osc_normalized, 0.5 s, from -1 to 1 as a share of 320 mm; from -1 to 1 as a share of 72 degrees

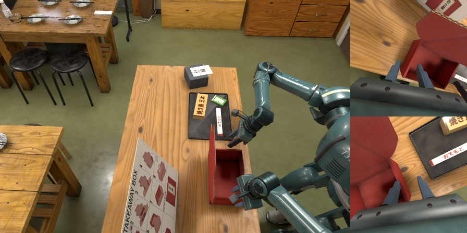R 465 -134 956, 44 -7 -90, -26 -96 -5, 46. L 483 142 980, 25 -19 -95, 18 -95 24, 42. Base. Camera 703 553 1940, 1 -64 -77, -100 -1 0

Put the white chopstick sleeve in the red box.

[0.035, -0.243, -0.009, 0.119, 0.109, -0.431, 0.14, 0.082, 0.103, 0.130, -0.351, 0.391, 0.285, 0.30, 0.000, 0.000, 0.000]
